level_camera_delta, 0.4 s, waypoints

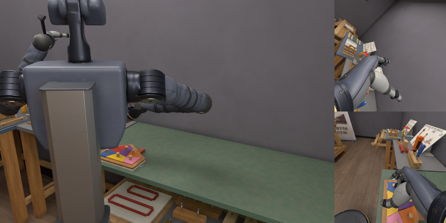R -279 554 1281, -39 86 -32, -68 -3 73, 47, tips 15 4 124, 15 89 125, 6 43 74, -10 41 66, -22 39 60. L -513 69 1385, 49 -2 87, 87 3 -49, 96, tips 15 12 123, 21 -106 124, 4 -106 125, -13 -107 122, -28 -104 102. Base. Camera 1515, 0 32 95, 100 -1 0

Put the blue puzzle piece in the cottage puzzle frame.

R505497492499505500501t500499500i500500500m500500500r500499501l500500500 L500500500500500500500 B501500500
